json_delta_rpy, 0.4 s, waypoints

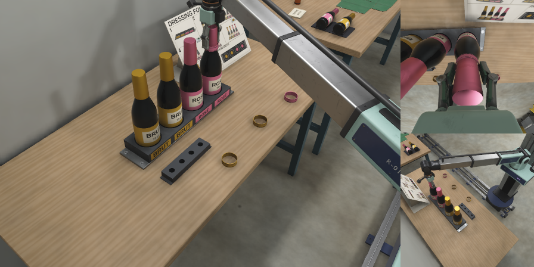R 942 -335 260, 0 0 -100, 0 -100 0, 52. Camera 263 581 911, 44 -56 -70, -78 -62 0

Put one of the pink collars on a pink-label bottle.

{"arm": {"position": {"x": 0.0, "y": 0.0, "z": -13.0}, "rotation": {"roll": 0.0, "pitch": -0.1, "yaw": 0.0}, "grip": 0.50}}
